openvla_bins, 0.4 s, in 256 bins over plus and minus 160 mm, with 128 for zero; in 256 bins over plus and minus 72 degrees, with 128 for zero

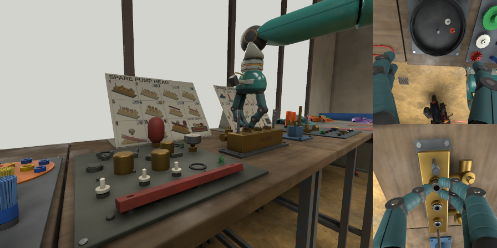R 185 -5 482, -2 99 13, -56 -12 82, 10, tips 0 -13 145, 12 14 146, -12 13 147. L -577 -54 -113, 0 100 10, 82 -6 56, 126, tips 0 75 145, 12 -74 147, -12 -74 147. Base. Head -34 6. Camera 127, 0 -99 -10

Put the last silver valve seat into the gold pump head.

128 130 127 128 128 128 0 128 128 128 128 127 127 128 128 128 128 128 128 128 128 128 255 128 128 128 128 128 128 128 128 128 128 128 128 128 128
